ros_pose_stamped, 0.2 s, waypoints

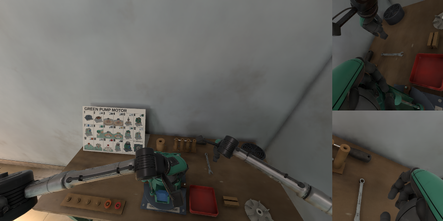R 509 -199 144, 0 0 -100, 94 -34 0, 12, tips 17 28 106, 17 66 108, 6 43 74, -10 40 66, -21 39 60. L 334 -4 214, 1 0 -100, -71 71 -1, 3, tips 20 -34 105, 18 -60 108, 7 -45 70, -10 -41 62, -22 -40 56. Base. Camera 98 10 693, 82 9 -57, 11 -99 0
right_pose: {position: {x: 0.5093, y: -0.1988, z: 0.1442}, orientation: {x: 0.819, y: 0.573, z: 0.001, w: 0.001}}
right_gripper: {position: 0.0121}
right_thumb: {thumb_x: 0.0171, thumb_y: 0.0276, thumb_z: 0.1065}
right_index: {index_x: 0.0173, index_y: 0.0662, index_z: 0.1076}
right_middle: {middle_x: 0.0063, middle_y: 0.0432, middle_z: 0.0742}
right_ring: {ring_x: -0.0101, ring_y: 0.0401, ring_z: 0.0659}
right_little: {little_x: -0.0210, little_y: 0.0394, little_z: 0.0596}
left_pose: {position: {x: 0.3339, y: -0.0036, z: 0.2135}, orientation: {x: -0.382, y: 0.924, z: -0.003, w: 0.004}}
left_gripper: {position: 0.0033}
left_thumb: {thumb_x: 0.0200, thumb_y: -0.0339, thumb_z: 0.1050}
left_index: {index_x: 0.0182, index_y: -0.0598, index_z: 0.1079}
left_middle: {middle_x: 0.0065, middle_y: -0.0445, middle_z: 0.0702}
left_ring: {ring_x: -0.0098, ring_y: -0.0409, ring_z: 0.0620}
left_little: {little_x: -0.0215, little_y: -0.0403, little_z: 0.0556}
base: {forward: 0.0000, left: 0.0000, turn_left: 0.000}

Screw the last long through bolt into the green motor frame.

right_pose: {position: {x: 0.5094, y: -0.1988, z: 0.1441}, orientation: {x: 0.819, y: 0.573, z: 0.001, w: 0.001}}
right_gripper: {position: 0.0123}
right_thumb: {thumb_x: 0.0165, thumb_y: 0.0279, thumb_z: 0.1064}
right_index: {index_x: 0.0170, index_y: 0.0663, index_z: 0.1080}
right_middle: {middle_x: 0.0063, middle_y: 0.0433, middle_z: 0.0744}
right_little: {little_x: -0.0207, little_y: 0.0395, little_z: 0.0597}
left_pose: {position: {x: 0.3339, y: -0.0037, z: 0.2136}, orientation: {x: -0.382, y: 0.924, z: -0.003, w: 0.004}}
left_gripper: {position: 0.0003}
left_thumb: {thumb_x: 0.0190, thumb_y: -0.0450, thumb_z: 0.1010}
left_index: {index_x: 0.0203, index_y: -0.0468, index_z: 0.1033}
left_middle: {middle_x: 0.0065, middle_y: -0.0446, middle_z: 0.0699}
left_ring: {ring_x: -0.0098, ring_y: -0.0409, ring_z: 0.0621}
left_little: {little_x: -0.0213, little_y: -0.0404, little_z: 0.0556}
base: {forward: -0.0001, left: -0.0001, turn_left: 0.000}
